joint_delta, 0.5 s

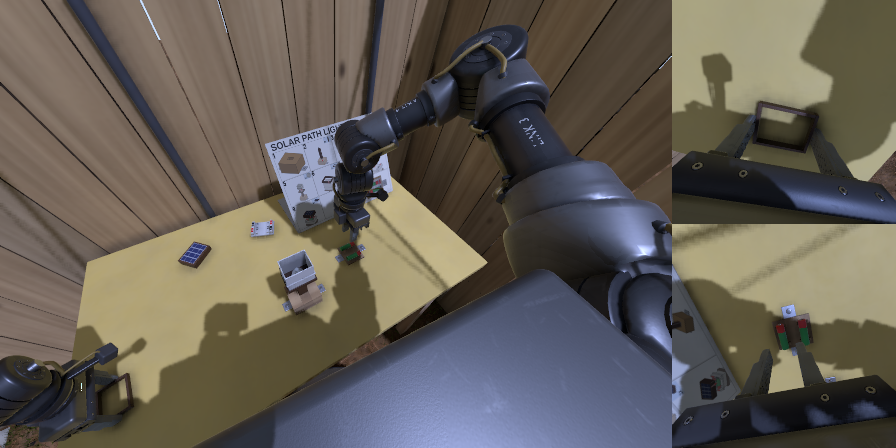R joints 106 29 -126 113 -59 2 75, 477 -229 87, 0 0 -100, -100 -10 0, 34. L joints 91 66 -123 130 -64 -20 -108, 326 402 15, 0 0 -100, -97 -23 0, 75. Torso joints 780. Base. Camera 120 -31 621, 58 -25 -77, -40 -92 0

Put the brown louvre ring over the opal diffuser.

R500501500500500500500500 L521493508522475515522490 B500500500
